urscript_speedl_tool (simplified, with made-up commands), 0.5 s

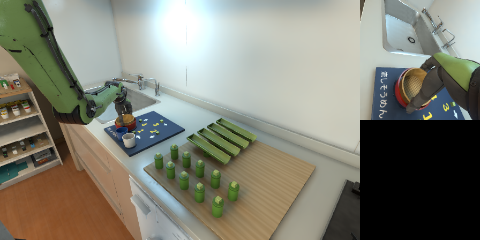R -303 465 882, 3 100 1, -7 0 100, 95, tips 15 -12 123, 20 99 126, 4 98 125, -12 94 122. Base. Camera 532, -1 48 88, 100 3 0

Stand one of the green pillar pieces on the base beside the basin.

speedl(in_tool([-0.003, 0.000, -0.051, 0.00, 0.00, 0.00]), a=5)
rq_move(1)
set_thumb([-0.001, -0.002, 0.000])
set_index([0.000, 0.016, -0.005])
set_middle([0.000, 0.020, -0.002])
set_ring([0.000, 0.025, -0.002])
set_base([0.000, 0.000, 0.000])
